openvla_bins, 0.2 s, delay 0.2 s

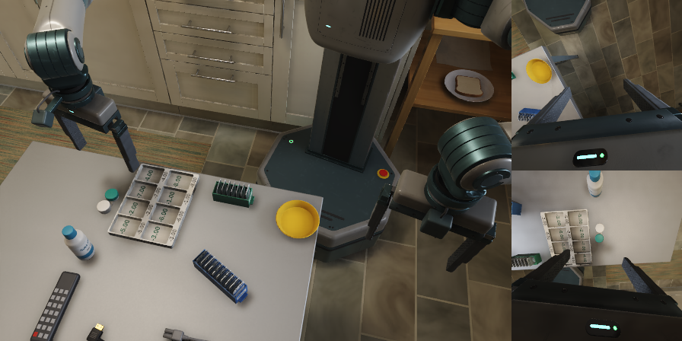R -317 -36 850, 1 58 81, -90 -34 25, 128. L 266 131 689, 1 58 81, 90 34 -25, 128. Camera 797, -1 -58 -81

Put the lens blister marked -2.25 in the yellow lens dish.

128 128 128 128 128 128 255 128 128 128 128 128 128 255
